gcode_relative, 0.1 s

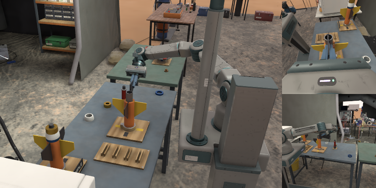R 319 488 1012, -87 8 -49, 9 100 -1, 3. Base. Camera -1035 263 1685, 88 11 -47, 14 -99 3

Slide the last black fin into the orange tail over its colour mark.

G91 G1 X-0.1 Y-0.7 Z-9.6 A0.0 B0.0 C0.0 S0.0
